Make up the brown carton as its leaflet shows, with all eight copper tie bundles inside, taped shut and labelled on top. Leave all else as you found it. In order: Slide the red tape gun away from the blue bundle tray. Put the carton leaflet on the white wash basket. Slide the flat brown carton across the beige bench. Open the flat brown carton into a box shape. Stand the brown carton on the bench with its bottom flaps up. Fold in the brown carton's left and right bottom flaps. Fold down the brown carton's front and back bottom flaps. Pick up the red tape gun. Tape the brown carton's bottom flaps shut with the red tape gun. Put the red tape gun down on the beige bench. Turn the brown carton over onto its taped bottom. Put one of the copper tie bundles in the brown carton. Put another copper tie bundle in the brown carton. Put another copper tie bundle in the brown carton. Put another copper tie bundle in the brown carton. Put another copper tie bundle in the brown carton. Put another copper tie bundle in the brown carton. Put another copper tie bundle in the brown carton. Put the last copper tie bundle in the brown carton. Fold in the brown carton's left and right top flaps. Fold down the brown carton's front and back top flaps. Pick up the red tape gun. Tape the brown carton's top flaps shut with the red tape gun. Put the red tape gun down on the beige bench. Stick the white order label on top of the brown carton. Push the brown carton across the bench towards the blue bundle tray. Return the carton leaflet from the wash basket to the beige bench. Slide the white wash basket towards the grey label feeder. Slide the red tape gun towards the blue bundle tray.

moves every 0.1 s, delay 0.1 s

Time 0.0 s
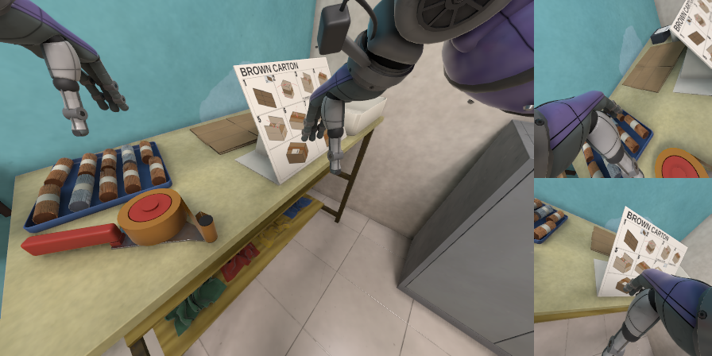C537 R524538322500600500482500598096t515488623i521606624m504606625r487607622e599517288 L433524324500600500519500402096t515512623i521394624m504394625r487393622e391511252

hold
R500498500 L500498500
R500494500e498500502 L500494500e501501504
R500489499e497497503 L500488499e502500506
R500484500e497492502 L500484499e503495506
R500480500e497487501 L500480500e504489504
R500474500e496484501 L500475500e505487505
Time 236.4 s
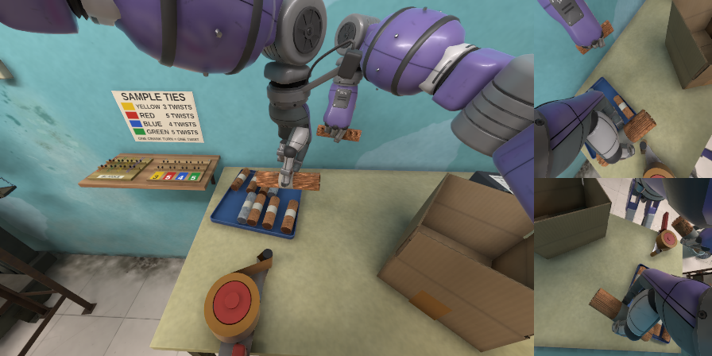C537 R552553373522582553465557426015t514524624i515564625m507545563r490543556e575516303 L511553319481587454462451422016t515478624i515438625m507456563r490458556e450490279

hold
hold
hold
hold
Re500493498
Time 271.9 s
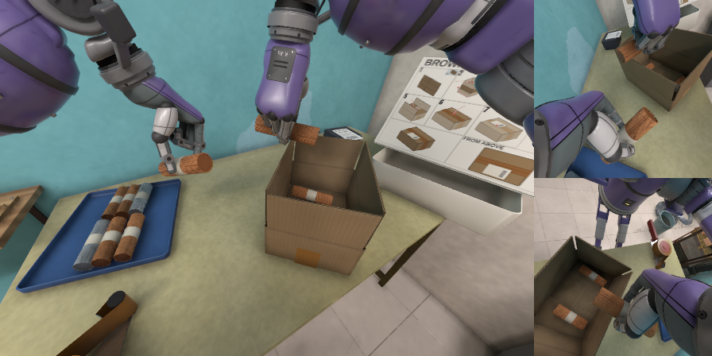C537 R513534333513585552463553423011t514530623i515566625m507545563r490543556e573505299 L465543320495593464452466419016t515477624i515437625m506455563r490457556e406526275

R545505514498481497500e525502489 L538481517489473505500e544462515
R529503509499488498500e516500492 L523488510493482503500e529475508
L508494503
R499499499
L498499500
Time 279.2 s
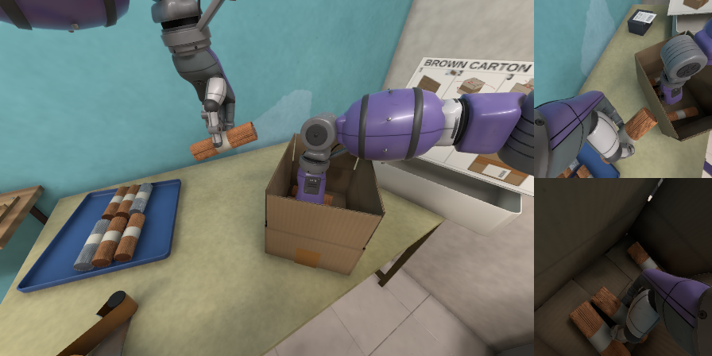C537 R529591339505585552485552416026t515517624i516573624m507544569r490540562e586519298 L480536325506586450485451414016t515477624i515437625m506455563r490457556e425491272

R501495499i499510501r500500502 L501499500
R500476499i499510501r500500501 L504499501e503504504
R500455500e502480494 L508499503e506506507
R500441500i500496500e501474492 L511499503
R500439500i500492500m500500501e499474492 L511498503
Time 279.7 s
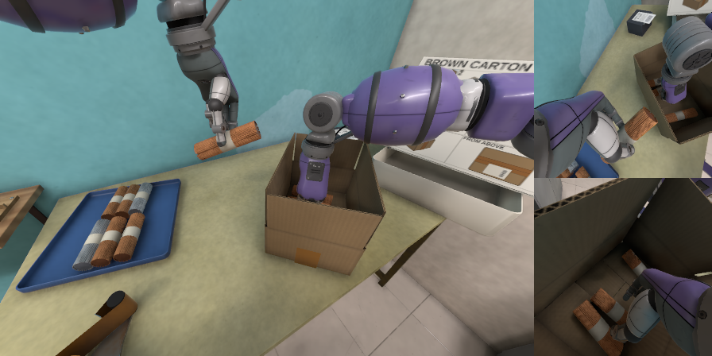C537 R529579339504585552485552416031t515518624i515584625m506544574r490540566e587515296 L482536326505586450485451414016t515477624i515437625m506455563r490457556e426492273

R500440500i500492500e496475493 L511499503500501500500
R500440501e495477493 L512500503
R505442502e496479493 L515500503
R514449505e499483492 L521500502e515505508
R532463513i500499500e508491491 L534500501e523507511
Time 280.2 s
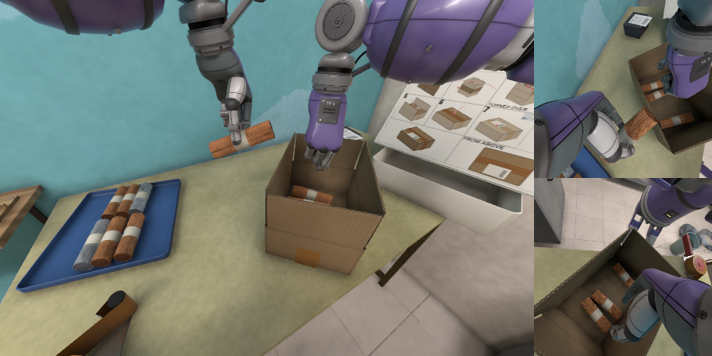C537 R531548339504586552485552416027t515518624i515576625m506544574r490540566e586503293 L489536328505586450484451414016t515477624i515437625m506455563r490457556e431493276

R549478520e515500490 L546503499
R562487524e518504490 L555503498
R568489526e516506491 L559503497e546507510
R566491525e511505495 L557505497e546516512
R561492524e505503498 L552509498e543519510
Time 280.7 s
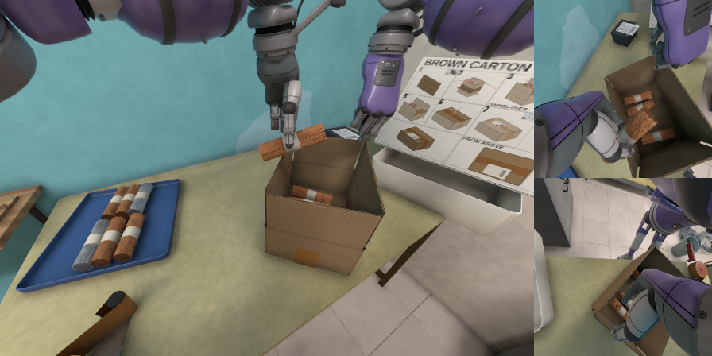C537 R558538350504586551484551416027t515518624i515576625m506544574r490540566e591502288 L514537327505586450484451414016t515477624i515437625m506455563r490457556e448495281

R545495518 L538522499
R527497511 L523537498
R511498506 L509550499
L502557500e490532512
L499561500e488540513
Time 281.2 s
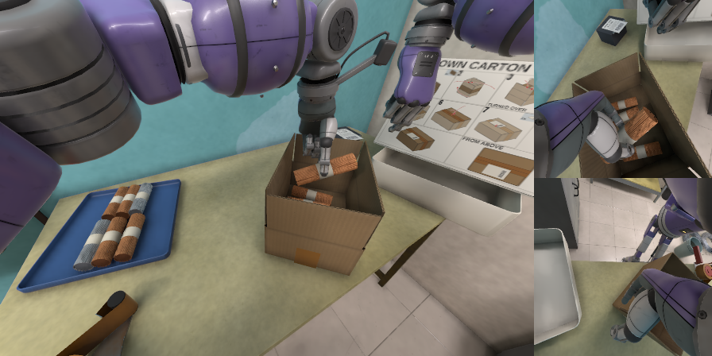C537 R575536357504586551484551416027t515518624i515576625m506544574r490540566e592504288 L528552326505586450484451414016t515477624i515437625m506455563r490457556e460506286

R500500500 L500559500e492540511
Re500499500 L500554500e493540508
L500551499e497538506
L500540499
L499530500
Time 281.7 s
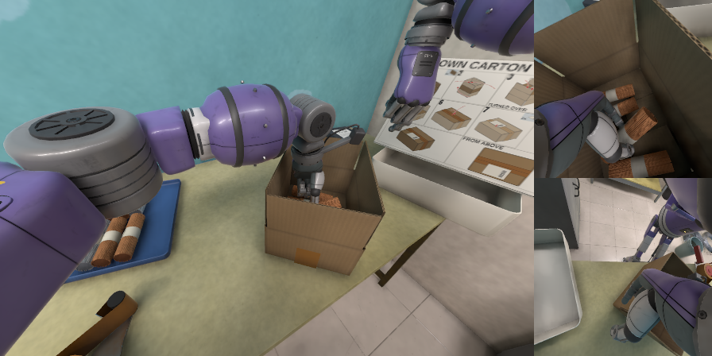C537 R575536357505585552485552416027t515518624i515576625m506544574r490540566e592503288 L528584326505586450484451414016t515477624i515436625m506455563r490457556e456526291

L499516500
L500506500
hold
hold
hold
Rt500504500i500496500 L500500500t501477493i504522492
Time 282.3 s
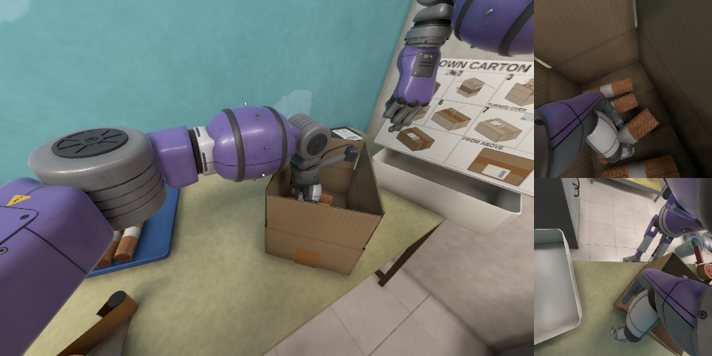C537 R575536357505586552485552416027t515518624i515576625m506544574r490540566e592503288 L528590326505586450484451414016t516477624i515437625m506455563r490457556e456531291

Ri500495500 Lt500496499i501504499
Rt500504500i500495500 Lt500501500i500499500
Rt500504500i500495500 Lt500502500i500499500
Ri500496500 Lt500503500i500500499
Rt501500500i500498500 Lt500504500i500496500m500500502r500501502
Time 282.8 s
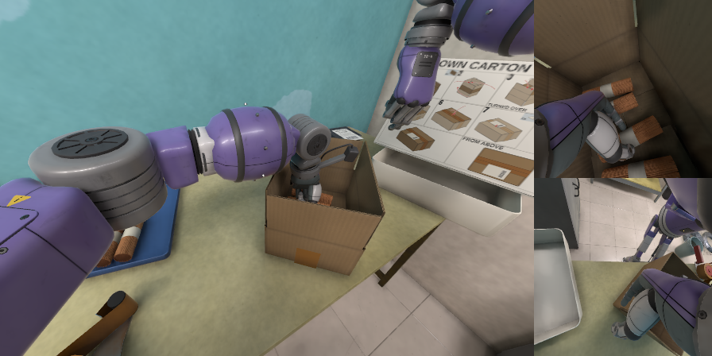C537 R575536357505586552485552416020t515523624i515571625m506544574r490540566e592503288 L528590326505586450484451414018t516478624i515434626m506455563r490457556e456531291

Rt501509498i501490498m500500498r500500499 Lt500506500i500491499m500501506r500502505
Rt500502500i500499500m501500500r500500501 Lt500503500i500491500m500502507r500503507
Rt500507499i501493498m500500499r500500499 Lm500501507r500502506
Rt499497501i499504501m500500501r500500501 Lt500499500i500494500m500500505r500501504
Lr500500503
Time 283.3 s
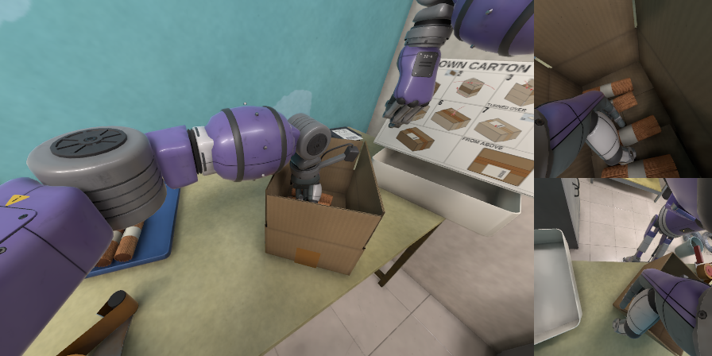C537 R575536357505585552485552416009t516529623i516563624m506543573r490540565e592503289 L528590326505586450484451414026t515483624i515427625m506457571r490460564e456531291

Li500495500m500500502
R504494503501502500500 L500492501i500494500
R514478509503507501500 L500470501
R518465512505511502500 L500448501
R510467508505512502500 L500440500i500501500
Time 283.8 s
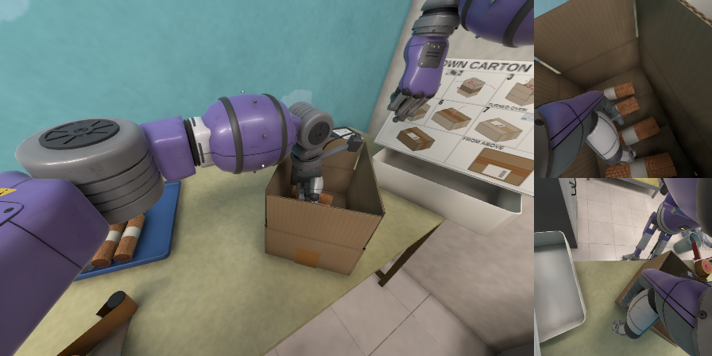C537 R578530359507584553479554418015t515526624i515568626m506544574r490540566e591502289 L528582326505587450484451414028t516482624i515421625m506457574r490460566e456529291

R496476504504512502500 L500438500i500503500e506466494
R480487499504511503500 L500438500i500503500
R467496495503510504500e504496494 L499441500500501500500
R456504489502510504500e508498494 L494446499e505467490
R448510486501510505500e506500496 L487453497501503500500e496468490
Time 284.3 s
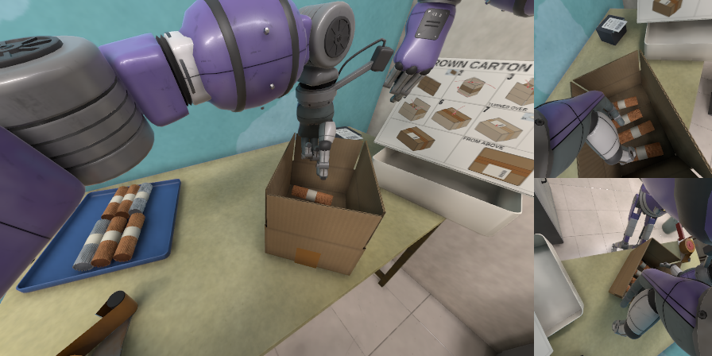C537 R573521360513581557463557427015t515526624i515568626m506544574r490540566e587498289 L528553326505587450484451414027t515482624i515424625m506457574r490460566e459513288

R446513485500509505500e504502499 L476465495503504500500e481476492
R446515485500509506500e499502503 L466477493503506500500
R445515485499508506500e496502504 L454489491504508500500
R445516485499508506500 L446498489505510499500
R444516485498507506500 L442502487506511499500
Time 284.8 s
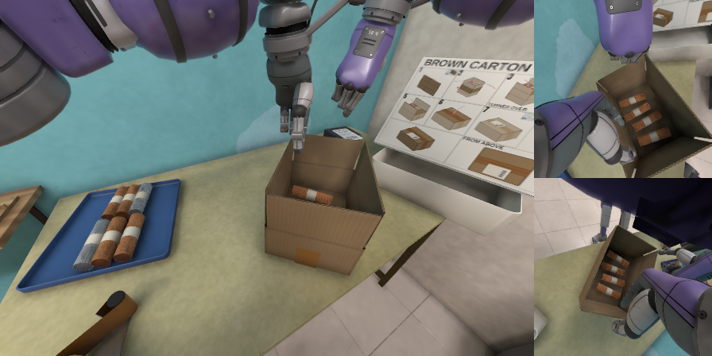C537 R543528352516582555445553436015t515526624i515568626m506544574r490540566e588498288 L511537323500589455475457413026t515482624i515424625m506457574r490460566e446502284

R446516485498507506500 L441504487506511500500
R446516485497507507500 L440504487506512500500
R447516485497507507500 L440504487505512500500
R446517485496507506500 L441504487505511500500
R446517485496507506500 L440504487505511500500
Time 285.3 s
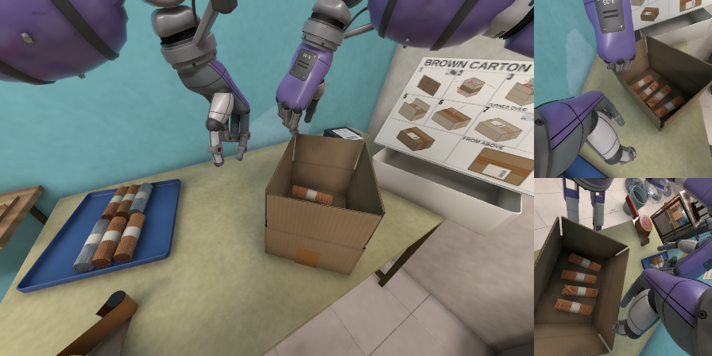C537 R516537344514586549432545442015t515526624i515568626m506544574r490540566e581500294 L481539317493594466457467416026t515482624i515424625m506457574r490460566e415508276

R447517486496506506500e475502511 L441504487506511500500
R448517486496506506500e473499509 L441504487506511500500
R449517485495506506500 L442504487506511499500
R448517485495507506500 L441504487505511499500e467514459
R448517486494507506500 L441504487505511500500e470513456
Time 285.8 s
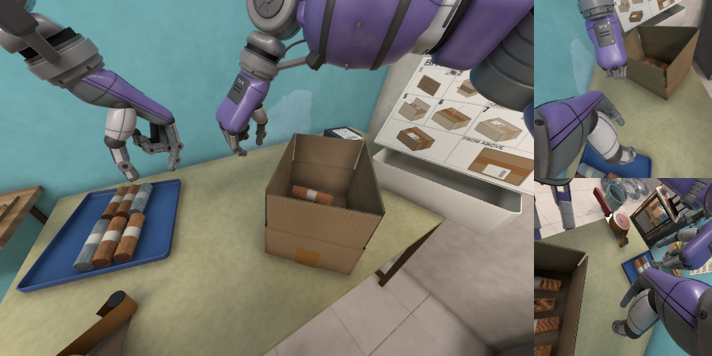C537 R489545336511591541422533447015t515526624i515568626m506544574r490540566e567500299 L450542310489597479441477423026t515482624i515424625m506457574r490460566e392517259

R448517486494506505500 L441504488506511500500
R448518485494506505500e464508507 L441505489506512500500
R447518485494506506500e464508505 L443507493506512500500
R447518486493506506500e462511504 L447510500506512500500
R448517486493506505500e461513502 L453514510507513500500
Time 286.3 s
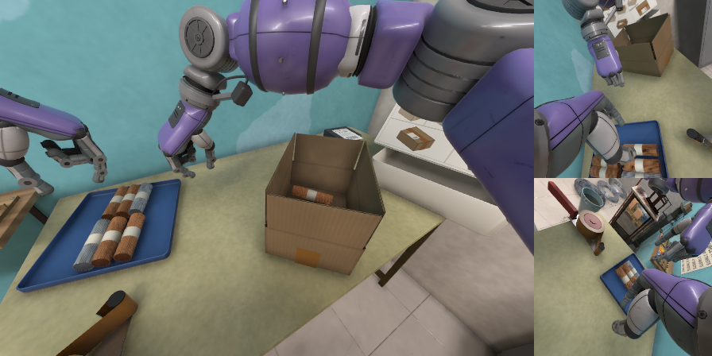C537 R462555328507595529413520454015t515526624i515568626m506544574r490540566e549504303 L421544306487599492426485434026t515482624i515424625m506457574r490460566e380524238

R448518486493506505500e460514500 L459519522507514500500
R448518486492506505500e459517498 L464523531508514500500
R448519486492506505500e456522497 L467526539508515500500
R448518486492506505500e458529495 L469527543509515500500
R448518486492506505500e456534492 L470529546509515500500
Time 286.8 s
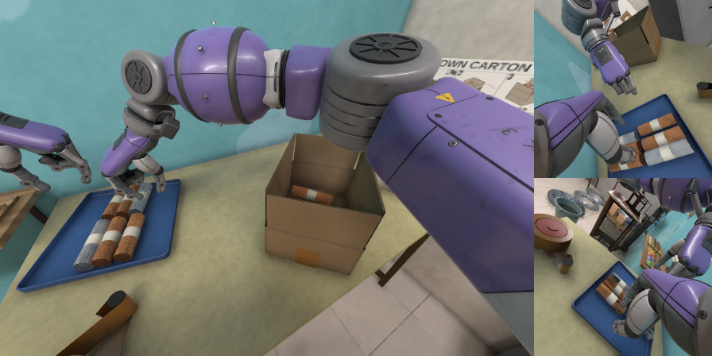C537 R435564320502599515408507462015t515526624i515568626m506544574r490540566e527512303 L401555320488599508412493453026t515482624i515424625m506457574r490460566e380529238

R456516488493505504500 L471528544509514500500
R474510493 L475525539508513500500
L478520534507512501500
L485515526505509501500
R502500501500500501500 L494507513
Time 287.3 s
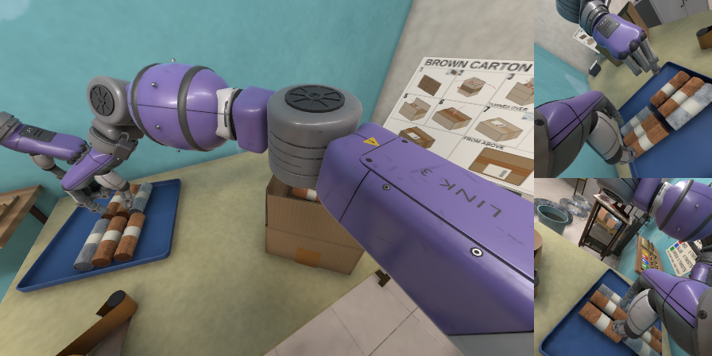C537 R420569316498600507406501467015t515526624i515568626m506544574r490540566e512522299 L387568340493597523404499474026t515482624i515424625m506457574r490460566e389533257

hold
hold
hold
L500500501
hold
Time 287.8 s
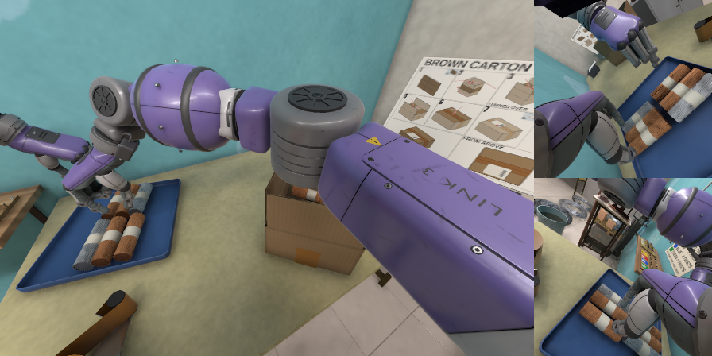C537 R420569316497600507406500467015t515526624i515568626m506544574r490540566e513522299 L387568342493597524403499475026t515482624i515424625m506457574r490460566e393533262

R500501501
hold
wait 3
Re498490497
Re498485496 Le500499500
Re497479495
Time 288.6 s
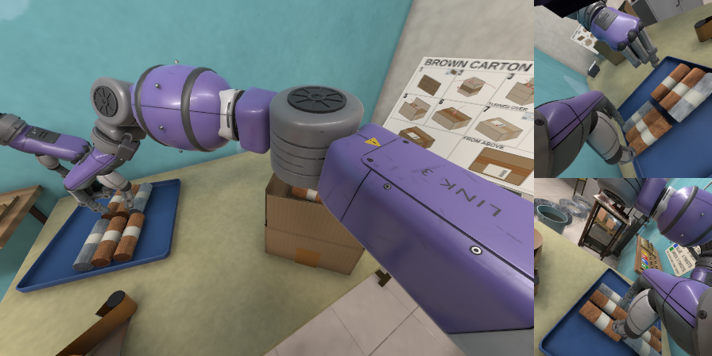C537 R420569316498600507406500467015t515526624i515568626m506544574r490540566e512523299 L387568342493597524403499475026t515482624i515424625m506457574r490460566e393533262

hold
hold
hold
hold
hold
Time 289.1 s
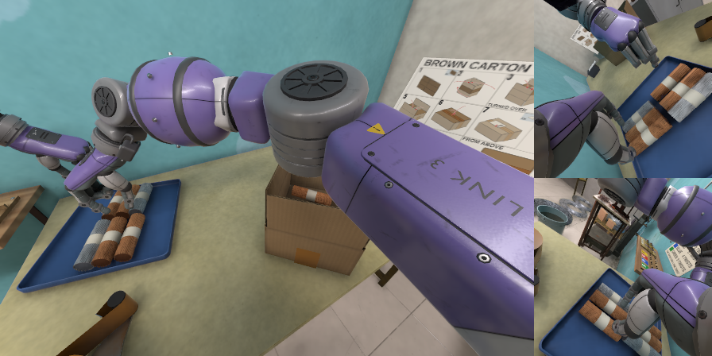C537 R420569316498600507406500467015t515526624i515568626m506544574r490540566e512518298 L387569342493597524403499475026t515482624i515424625m506457574r490460566e393533262

R498513499500501500500 L504512501t500496500i500504500
R496525499500502500500e499517503 L508525502
R496533499500503500500e498527504 L509533503500499500500i500504500
R496531500500503500500e500527503 L507531502t500497500i500504500
R498529500e501525502 L505529501t500497500
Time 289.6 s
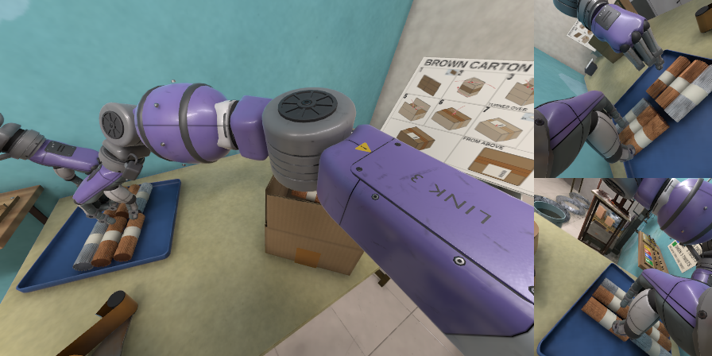C537 R419579316498600507405500470015t515526624i515568626m506544574r490540566e512524299 L389579343493597524403499474021t516478624i515428625m506457574r490460566e392537261

R499526499e501522501 L503527500t499497500i499503500
R500516500e500515501 L501516500t500497500i500503500
R499506500 Lt501486497i502514497m500500498r500500498
L500500500t500499500i500501500m500499500r500500501
Lt500491498i501509498m500500499r500500499
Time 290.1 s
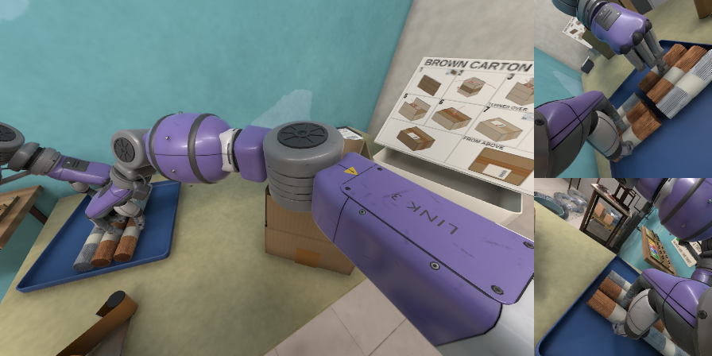C537 R418588316498600507404500470015t515526624i515568626m506544574r490540566e511533300 L390587343493597524403499474006t516469623i516439624m507457573r490460565e392542260

Lt499506502i499493502m500500501r500500501
hold
hold
L501500501
Lt500501500
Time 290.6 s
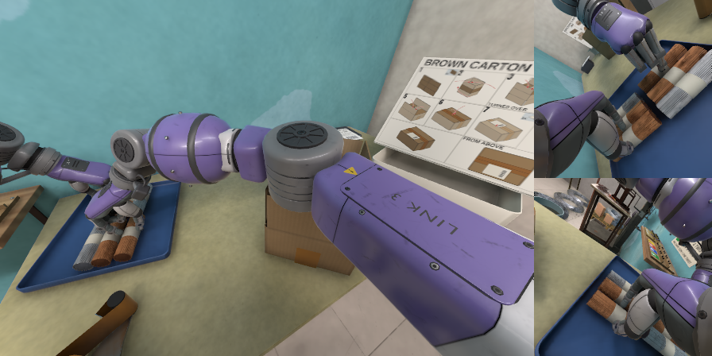C537 R418588316498600507404500470015t515526624i515568626m506544574r490540566e511533300 L390587343493597524403499474014t515474625i515433626m507457574r490460566e392542260

hold
Li499499500
hold
Li499498500
R500500499e500490499
Re499484498
Re498483497
hold
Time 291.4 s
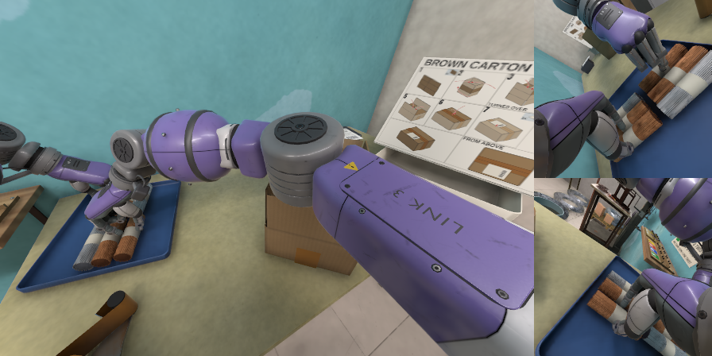C537 R418588316498600507404500470015t515526624i515568626m506544574r490540566e511529299 L391587344493597524403499474014t515474625i515433625m507457574r490460566e392542260

R500500501 Li500498500
hold
hold
hold
R501502500t500496500i500505500 L499503499t500505500i500493500
R502505501t500494500i500507500 L498505499t500507500i500490500
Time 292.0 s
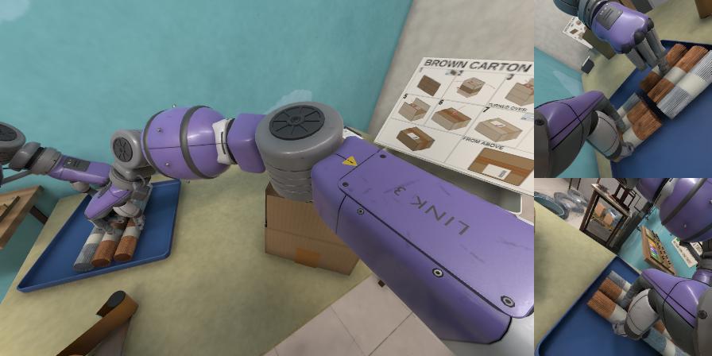C537 R418588316498600507404500470015t515526624i515568626m506544574r490540566e510528299 L391587344493597525403499474015t515474625i515432625m507457574r490460566e392542260

R503508501t500494500 L496508499i500489500
R503509501 L496511499i500491501
R503511501e504509502 L496513499
R503513501e504512502 L496513499
R502509500e501510502 L498508500i500501500
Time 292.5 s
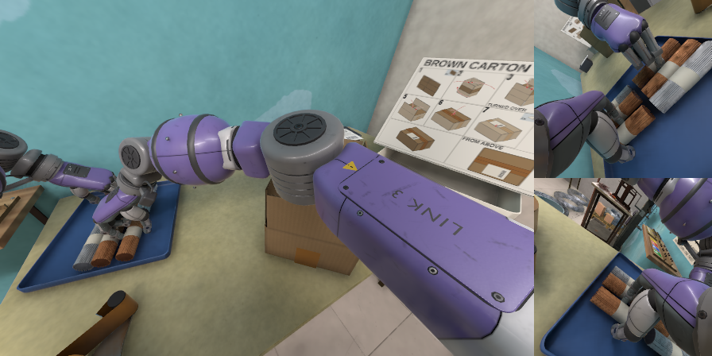C537 R420592316498600507404500471025t515519624i515574626m506544574r490540566e511530300 L389592343493597524403499474027t515481625i515422626m507457574r490460566e392544260

R501504500e501504501 Li500502500
Li500503500
L499501500
Li500502500
hold
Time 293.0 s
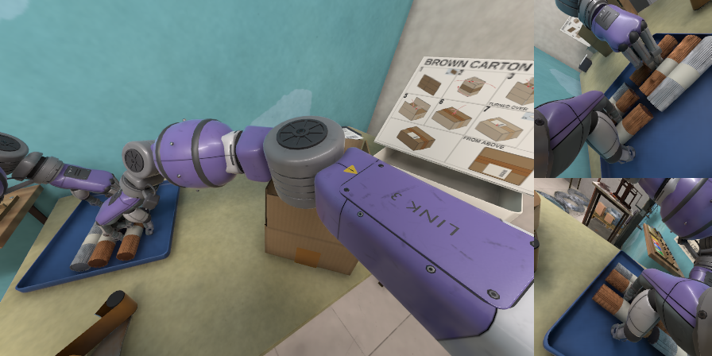C537 R420593316498600507404500470025t515519624i515574626m506544574r490540566e512532300 L388593343493597524403499474026t515481625i515424626m507457574r490460566e392544260

Li500502500
hold
hold
Rt500503500i499500500 Lt500497500i500503500
Rt501506500 Lt500494500i500506500
Rt500505500 Li500506500
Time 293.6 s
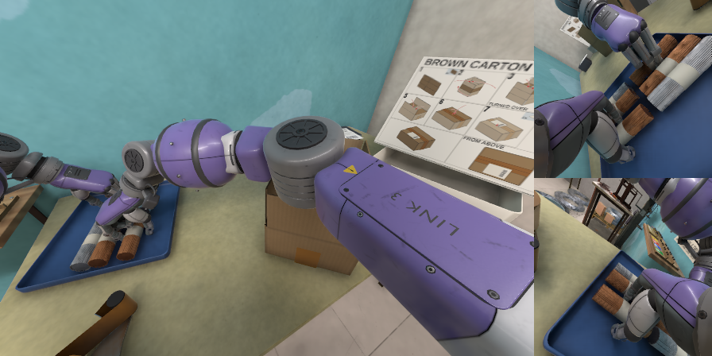C537 R420593316498600507404500470024t515520624i515574626m506544574r490540566e512532300 L388593343493597524403499474024t515481625i515426626m507457574r490460566e392544260

Rt500504500i500499500 Lt500495500i500500499
Rt500504500 Lt500495500
Lt500495500i500498500
Rt500503500 Lt501495499i501505500
Rt500503500 Lt502482494i503520495m500500498r500500498
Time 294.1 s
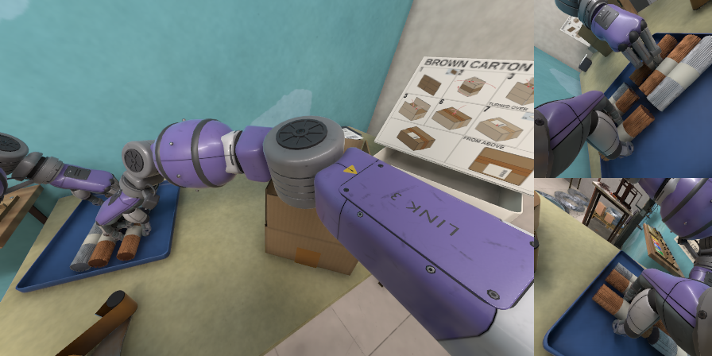C537 R420593316498600507404500470017t515527624i515574626m506543574r490540566e512532300 L388593343493597524403499474016t515473625i515428625m507457574r490460566e392544260

Rt499503500 Lt503470487i504532488m500500497r500500497
Rt499503500 Lt504465484i505535485m500500497r500500497
Rt500504499i501494499 Lt504464484i507535485m500500497r500500497
Rt502517494i503479495m500500498r500500498 Lm500500497r500500497
Rt504530487i505467488m500500497r500500497 Lm500500497r500500497
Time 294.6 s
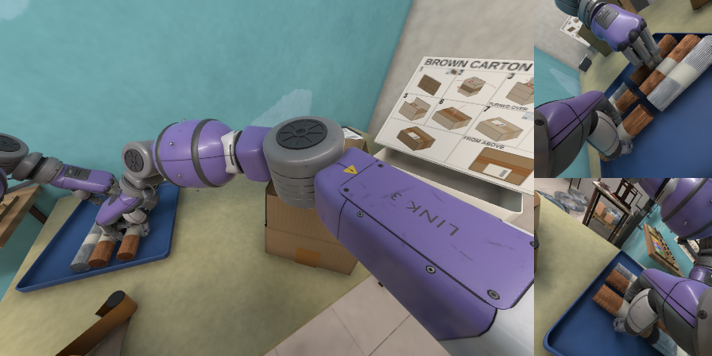C537 R420593316498600507404500470014t515530624i515574626m506543574r490540566e512532300 L388593343493597524403499474012t515470624i514431625m507457571r490460563e392544260

Rt504534484i505464486m500500497r500500497 Lm500500497r500499497
Rt504534484i504464485m500500497r500500497
Rm500500497r500500497 Lm500500497r500499497
Rm500500497r500500497
Rt505534484m500500497r500500497
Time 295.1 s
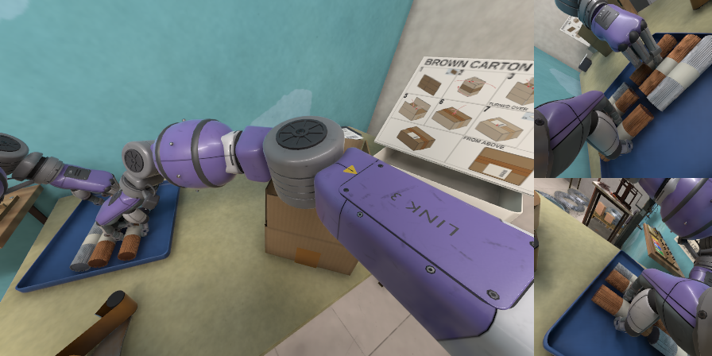C537 R420593316498600507404500470011t515532624i516571625m506544569r490540562e512532300 L388593343493597524403499474012t515470624i514431625m507457566r490459558e392544260

Lt503465484m500499498r500499499
Rm500500497r500501497
hold
Rm500500497
R500498500t506534484m500501498r500501499 L500498500
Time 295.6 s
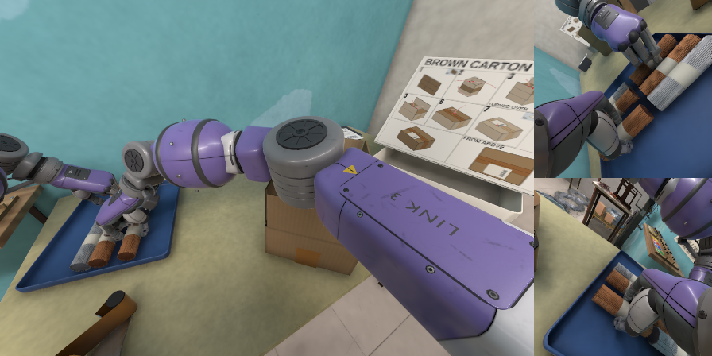C537 R420593316498600507404500470011t515532624i516571625m506544565r490541557e512532300 L388593343493597524403499474012t515470624i514431625m507456563r490457556e392544260

R500487500 L500486500
R500473500e505494501 L501472500
R503462501501500500500t504534484i505465486r500501499e507493503 L504460497500499500500
R508457502502499499500e508491504 L509456494499499499500
R516458506503497497500e512484504 L516458489497499498500
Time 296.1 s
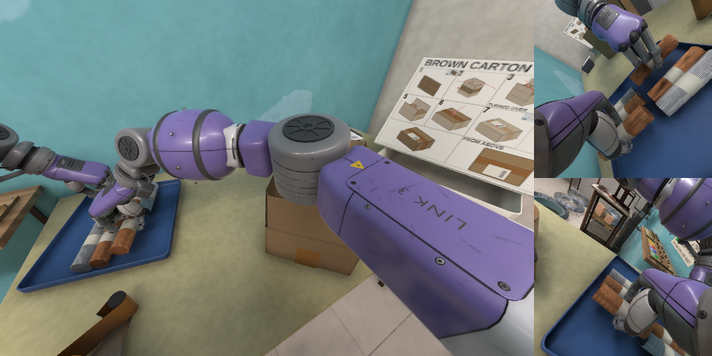C537 R421585317498600508404500470012t517531624i515571625m506545563r490542556e514531301 L389584343492597524403499474012t515470624i514431625m507456563r490457556e392541260

R524459510505495496500e516479505 L524461484496498498500
R534466514507492495500e522476507 L534468477494497497500
R541470517509491494500e526478507 L542473473493496496500
R546475519509490493500e530480506 L546478471492496496500e489493480
R548476520509490493500e530481505 L547479470492495497500e491491482
